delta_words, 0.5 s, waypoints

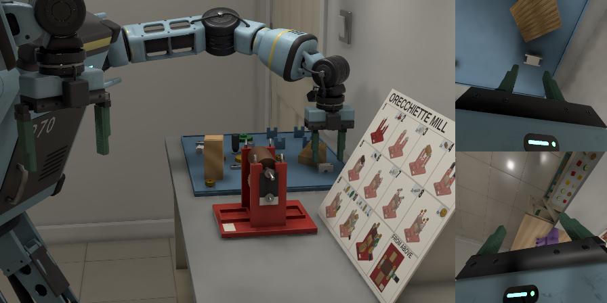R -235 289 971, 0 100 0, 72 0 69, 110. L 241 489 1615, 0 100 1, 99 0 13, 50. Base. Camera 543, 0 28 96, 100 1 0

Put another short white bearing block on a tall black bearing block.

R right 0 L left 2 down 31 away 1 tipaway 0 B500500500
